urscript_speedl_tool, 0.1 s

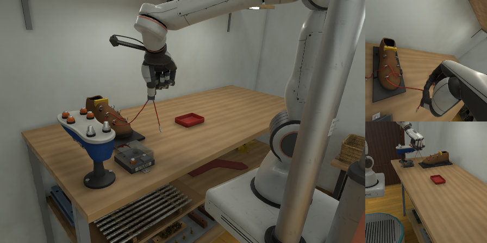R -96 264 850, -1 100 1, 5 0 100, 0, tips 24 59 156, 26 75 157, 9 63 92, -14 60 82, -31 58 75. Base. Camera 445, 2 37 93, 100 -4 0

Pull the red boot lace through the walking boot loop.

speedl(in_tool([-0.054, -0.058, 0.032, -0.02, 0.03, 0.22]), a=5)
rq_move(255)
set_thumb([0.000, 0.000, 0.000])
set_index([0.000, 0.000, 0.000])
set_middle([0.000, 0.000, 0.000])
set_ring([0.000, 0.000, 0.000])
set_little([0.000, 0.000, 0.000])
set_base([0.000, 0.000, 0.00])
